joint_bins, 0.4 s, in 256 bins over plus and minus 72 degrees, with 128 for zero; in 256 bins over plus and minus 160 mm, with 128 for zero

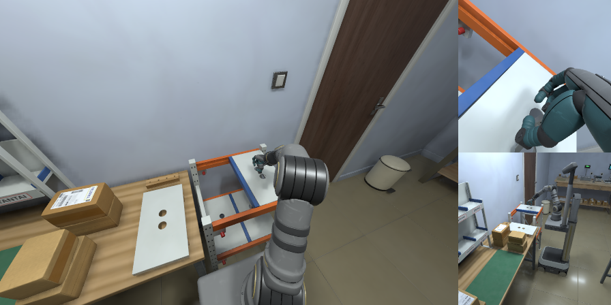R joints 31 21 -3 105 55 35 -72, 506 -185 148, 6 15 -99, 100 -2 6, 13, tips 14 21 89, 14 58 90, 5 36 61. Torso joints 527. Base. Camera 21 130 711, 73 -25 -63, -33 -94 0

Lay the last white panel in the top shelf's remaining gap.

102 106 126 144 91 119 181 67 128 128 128 128 128 128 128 128 128 128 128 128 128
